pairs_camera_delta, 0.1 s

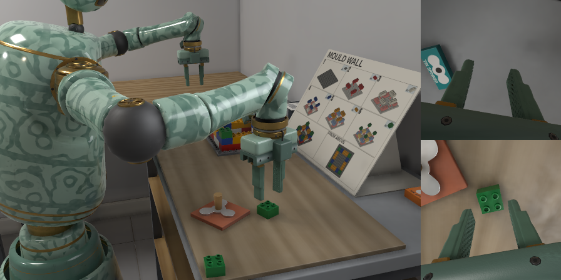R 117 100 867, 3 94 34, 79 -23 56, 41. L -59 -217 1616, 4 94 33, 97 -11 20, 41. Base. Camera 459, -3 -94 -34

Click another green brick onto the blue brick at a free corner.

R: position x=-1 y=+18 z=+9 rotation rx=+0.0 ry=-0.5 rz=+0.0 | L: position x=+0 y=+0 z=+0 | base forward=+0 left=+0 turn_left=+0.0
